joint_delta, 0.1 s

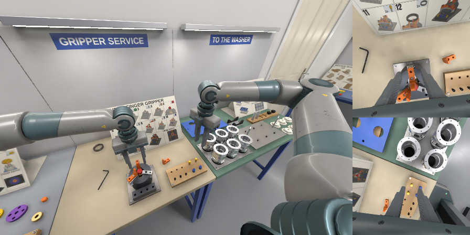R joints 108 63 -101 129 -81 89 -39, 462 -315 162, 0 0 -100, -97 -24 0, 34. L joints 96 16 -99 108 -86 81 -89, 521 -9 93, 0 0 -100, 0 -100 0, 54. Torso joints 664. Base. Camera 136 -38 588, 75 -34 -57, -41 -91 0

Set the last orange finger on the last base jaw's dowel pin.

L506501504502506504501500 B500500500
